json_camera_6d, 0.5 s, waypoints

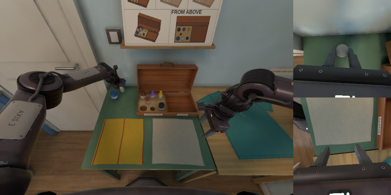R 270 144 521, -14 66 74, 5 -74 67, 64. L -196 -89 846, 7 17 98, 99 11 -9, 30. Base. Head 0 48. Camera 1433, 0 -67 -75
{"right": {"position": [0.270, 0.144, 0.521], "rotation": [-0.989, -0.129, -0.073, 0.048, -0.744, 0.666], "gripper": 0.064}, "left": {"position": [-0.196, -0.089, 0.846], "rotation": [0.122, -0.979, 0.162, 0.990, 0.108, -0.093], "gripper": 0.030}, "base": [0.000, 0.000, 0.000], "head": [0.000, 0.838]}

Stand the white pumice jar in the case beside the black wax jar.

{"right": {"position": [0.270, 0.144, 0.521], "rotation": [-0.989, -0.129, -0.072, 0.048, -0.744, 0.666], "gripper": 0.064}, "left": {"position": [-0.180, -0.097, 0.787], "rotation": [0.126, -0.978, 0.165, 0.989, 0.111, -0.097], "gripper": 0.020}, "base": [0.000, 0.000, 0.000], "head": [0.000, 0.838]}
